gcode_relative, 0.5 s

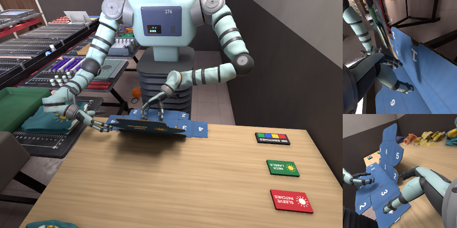R 478 -192 56, -57 66 -49, 80 59 -14, 81, tips 13 -11 103, 18 89 104, 3 89 106. L 415 -5 31, 84 5 -53, -4 100 3, 62, tips 13 -3 105, 20 -74 107, 3 -81 105. Base. Camera 1010 164 562, -76 -11 -64, -12 99 -3

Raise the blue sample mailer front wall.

T1 G91 G1 X-15.7 Y-8.2 Z2.0 A-10.4 B-14.1 C13.1 S80.6
T2 G91 G1 X-94.1 Y7.0 Z-11.5 A-0.6 B3.2 C-1.4 S37.2
T2 M100 (thumb) 0.0 -5.1 0.6
T2 M100 (index) -0.1 9.4 0.5
T2 M100 (middle) 0.1 10.9 0.5
